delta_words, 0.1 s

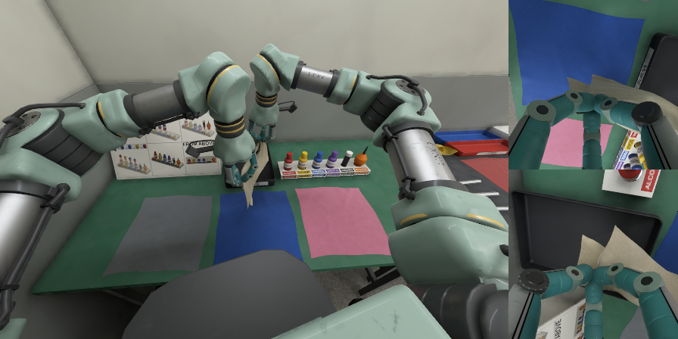R 26 329 514, -4 97 26, -30 23 -92, 0, tips 0 -9 143, 4 5 142, -6 4 142. L -38 329 315, 6 100 4, -68 1 73, 0, tips 0 7 146, 7 -1 144, -7 -6 145. Base. Head -17 43. Camera 506, 0 69 73, 100 0 0

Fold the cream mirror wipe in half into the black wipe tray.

R right 15 down 2 near 25 tipnear 2 cw 9 tipleft 1 open 16t500519488i479486481m522487482 L left 16 down 1 near 13 tipnear 1 cw 9 tipleft 2t500490494i487504493m512509492 B500500500 E500500
